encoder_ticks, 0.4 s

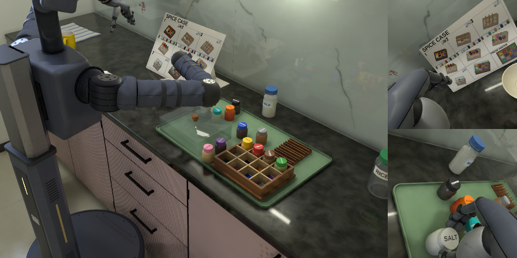R joints 80 40 -88 102 49 -106 117, 562 -238 65, 0 0 -100, 52 -86 0, 35, tips 15 21 124, 24 70 126, 6 72 125, -10 41 66, -21 39 60. L joints 107 44 -70 116 80 -102 69, 479 149 334, 0 0 -100, -100 0 0, 96, tips 15 12 123, 21 -106 124, 4 -106 125, -13 -107 122, -28 -104 102. Torso joints 633. Base. Camera -621 -1148 960, 63 52 -57, 64 -77 0
2958,2501,1048,3205,2610,845,3378,35,15,21,124,24,70,126,6,72,125,-10,41,66,-21,39,60,3268,2548,1254,3370,2957,891,2830,96,15,12,123,21,-106,124,4,-106,125,-13,-107,122,-28,-104,102,633,0,0,2048

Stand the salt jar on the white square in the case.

2956,2501,1047,3204,2607,847,3379,15,15,30,123,23,62,125,6,66,125,-10,41,65,-21,39,58,3268,2548,1254,3370,2957,891,2830,96,15,12,123,21,-106,124,4,-106,125,-13,-107,122,-28,-104,102,633,0,0,2048
